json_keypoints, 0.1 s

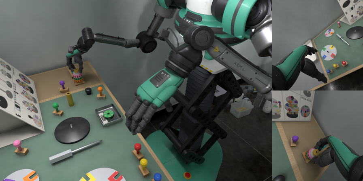R 509 -361 82, 0 0 -100, 57 -82 0, 33, tips 15 22 124, 24 70 125, 5 70 125, -10 41 60, -22 39 55. L 447 288 269, 0 0 -100, -100 0 0, 96, tips 15 12 123, 21 -106 124, 4 -106 125, -12 -107 122, -28 -104 102. Base. Camera 648 613 640, -35 -71 -60, -89 46 -2
{"right": {"points": [508.5, -361.2, 201.5, 493.6, -339.5, 81.5, 523.5, -382.8, 81.5], "thumb": [15.0, 22.4, 124.5], "index": [24.1, 70.3, 125.3], "middle": [5.4, 69.9, 124.8], "ring": [-9.8, 40.9, 60.2], "little": [-21.7, 39.2, 55.1]}, "left": {"points": [447.6, 287.8, 388.6, 389.4, 287.7, 268.7, 505.4, 287.7, 268.5], "thumb": [15.1, 12.0, 123.1], "index": [21.1, -105.7, 124.2], "middle": [4.0, -106.2, 125.3], "ring": [-12.5, -106.9, 121.5], "little": [-28.1, -104.4, 102.2]}, "base": [0.0, 0.0, 0.000]}

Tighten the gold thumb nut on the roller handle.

{"right": {"points": [509.0, -362.1, 202.2, 486.0, -350.1, 82.2, 532.8, -371.8, 82.1], "thumb": [15.0, 23.4, 124.5], "index": [23.6, 70.5, 125.2], "middle": [6.4, 69.6, 124.8], "ring": [-9.9, 39.9, 62.4], "little": [-21.8, 39.1, 56.3]}, "left": {"points": [447.8, 288.0, 388.4, 389.6, 288.0, 268.5, 505.6, 288.0, 268.4]}}
